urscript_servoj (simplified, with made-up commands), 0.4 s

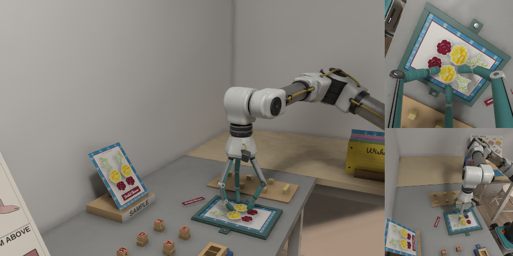R joints 139 21 -98 105 114 -86 77, 623 29 23, 0 0 -100, 100 9 0, 43, tips 0 -27 199, 24 14 200, -24 14 200. Torso joints 88. Base. Camera 244 818 464, 55 -80 -24, -83 -56 -1
servoj([2.4319, 0.3585, -1.7020, 1.8295, 1.9880, -1.5005, 1.3377])
rq_move(192)
set_thumb([0.000, -0.027, 0.199])
set_index([0.024, 0.014, 0.200])
set_middle([-0.024, 0.014, 0.200])
set_torso([0.088])
set_base([0.000, 0.000, 0.0000])

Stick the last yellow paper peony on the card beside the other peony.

servoj([2.4401, 0.3540, -1.6811, 1.8104, 1.9963, -1.5301, 1.2711])
rq_move(191)
set_thumb([0.000, -0.029, 0.200])
set_index([0.024, 0.014, 0.199])
set_middle([-0.024, 0.014, 0.199])
set_base([0.000, 0.000, -0.0003])
